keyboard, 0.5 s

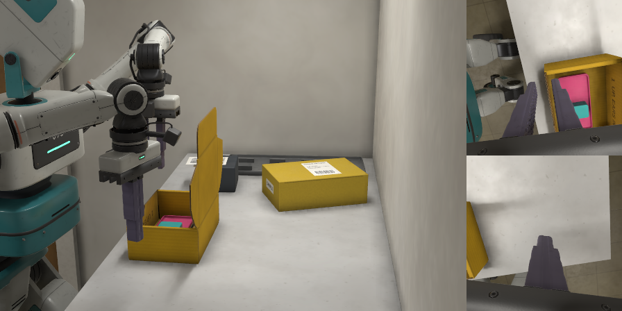R -189 476 1124, 0 100 0, -45 0 -89, 0. L -200 458 1523, 0 100 0, 98 0 -19, 24. Base. Camera 1411, 0 28 96, 100 1 0

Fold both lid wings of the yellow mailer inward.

R> s1 B -40 -3 6.0
